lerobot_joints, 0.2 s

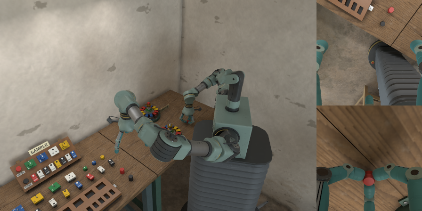R joints 44 88 -71 129 -133 83 122, 284 -422 16, 0 0 -100, 20 98 0, 14, tips 0 -16 131, 13 7 132, -12 7 132. L joints 128 41 -106 88 -107 126 -59, 489 261 381, 0 0 -100, 50 -86 0, 142, tips 0 82 147, 71 -41 147, -71 -41 147. Torso joints 374. Base. Camera 144 1078 1159, 20 -81 -55, -97 -23 -2
{"right_j1.pos": 44.1, "right_j2.pos": 88.1, "right_j3.pos": -71.0, "right_j4.pos": 129.4, "right_j5.pos": -133.2, "right_j6.pos": 83.4, "right_j7.pos": 121.8, "right_grip.pos": 10, "right_thumb_x.pos": 0.0, "right_thumb_y.pos": -16.3, "right_thumb_z.pos": 131.4, "right_index_x.pos": 13.3, "right_index_y.pos": 7.0, "right_index_z.pos": 131.6, "right_middle_x.pos": -12.4, "right_middle_y.pos": 7.2, "right_middle_z.pos": 131.6, "left_j1.pos": 127.7, "left_j2.pos": 41.5, "left_j3.pos": -105.5, "left_j4.pos": 88.0, "left_j5.pos": -106.9, "left_j6.pos": 125.9, "left_j7.pos": -58.8, "left_grip.pos": 100, "left_thumb_x.pos": 0.0, "left_thumb_y.pos": 82.0, "left_thumb_z.pos": 146.6, "left_index_x.pos": 71.1, "left_index_y.pos": -41.0, "left_index_z.pos": 146.5, "left_middle_x.pos": -71.1, "left_middle_y.pos": -41.0, "left_middle_z.pos": 146.5, "t1.pos": 374.2, "forward.pos": 0.0, "left.pos": 0.0, "turn_left.pos": 0.0}

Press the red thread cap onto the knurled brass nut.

{"right_j1.pos": 51.4, "right_j2.pos": 82.5, "right_j3.pos": -65.5, "right_j4.pos": 133.6, "right_j5.pos": -134.0, "right_j6.pos": 100.1, "right_j7.pos": 121.4, "right_grip.pos": 0, "right_thumb_x.pos": 0.0, "right_thumb_y.pos": -11.0, "right_thumb_z.pos": 128.2, "right_index_x.pos": 4.9, "right_index_y.pos": 2.8, "right_index_z.pos": 126.3, "right_middle_x.pos": -5.4, "right_middle_y.pos": 3.2, "right_middle_z.pos": 126.6, "left_j1.pos": 127.7, "left_j2.pos": 41.4, "left_j3.pos": -105.6, "left_j4.pos": 87.9, "left_j5.pos": -106.9, "left_j6.pos": 125.9, "left_j7.pos": -58.8, "left_grip.pos": 100, "left_thumb_x.pos": 0.0, "left_thumb_y.pos": 82.0, "left_thumb_z.pos": 146.6, "left_index_x.pos": 71.1, "left_index_y.pos": -41.0, "left_index_z.pos": 146.5, "left_middle_x.pos": -71.1, "left_middle_y.pos": -41.0, "left_middle_z.pos": 146.5, "t1.pos": 374.2, "forward.pos": -0.1, "left.pos": 0.0, "turn_left.pos": 0.0}
